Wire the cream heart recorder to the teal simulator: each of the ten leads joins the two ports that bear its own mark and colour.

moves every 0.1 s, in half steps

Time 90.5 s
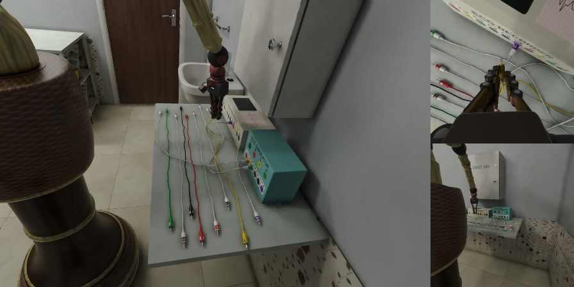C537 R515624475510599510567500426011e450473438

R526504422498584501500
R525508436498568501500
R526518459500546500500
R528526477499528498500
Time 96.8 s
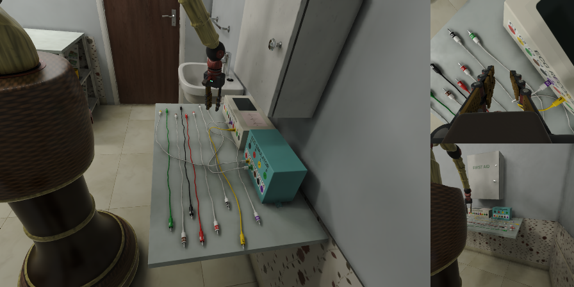C537 R509626502506599512593499463034e447480452

R471510619503414500500
R475508603503428500500
R483504574503446500500
R488502549503464500500
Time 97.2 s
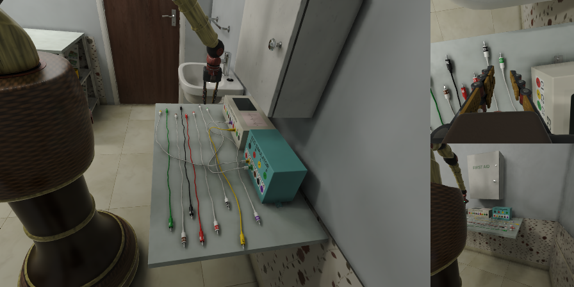C537 R505629524498599513599500514034e444492462

R495500522503482500500
R498496507
hold
hold
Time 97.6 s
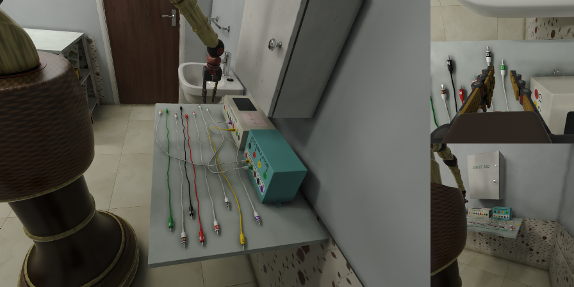C537 R504629527497599513598500522034e444494463

hold
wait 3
R499496496
hold
hold
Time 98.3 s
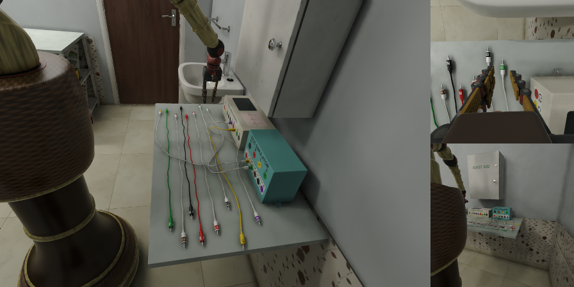C537 R504629527497599514598500522034e444494463

hold
R499512493500500500485
R500530490500502500500
R500546487
R502544490502502499500
